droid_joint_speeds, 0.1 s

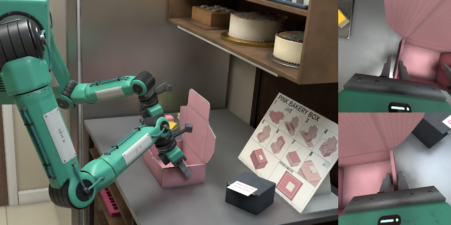R joints 17 8 -41 97 -2 -76 35, 585 -34 53, 56 7 -83, 14 -99 1, 22. L joints 18 26 -35 113 16 -97 49, 540 188 113, 36 5 -93, 16 -99 1, 22. Torso joints 835. Base. Camera 175 -1440 794, 22 91 -34, 97 -22 5

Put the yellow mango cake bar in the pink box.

[0.19, -0.08, 0.14, 0.37, 0.42, -0.97, -0.14, 0.80, 0.02, 0.15, 0.57, -0.29, 0.38, -0.17, 0.15, 0.80, 0.001, 0.000, 0.000, 0.00]
